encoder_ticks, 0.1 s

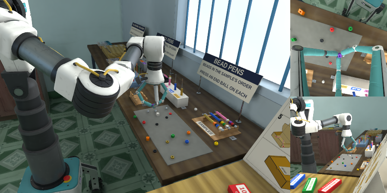R joints 59 37 -69 111 65 -98 -18, 539 -128 26, 0 0 -100, 9 100 0, 10, tips 0 -8 167, 12 7 167, -10 6 167. Torso joints 346. Base. Camera 332 -883 506, 19 87 -46, 98 -22 0
2717,2473,1261,3308,2787,930,1843,10,0,-8,167,12,7,167,-10,6,167,346,0,0,2048

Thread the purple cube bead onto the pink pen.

2768,2408,1248,3251,2810,914,1729,0,0,-5,166,8,5,165,-6,4,165,346,0,0,2048
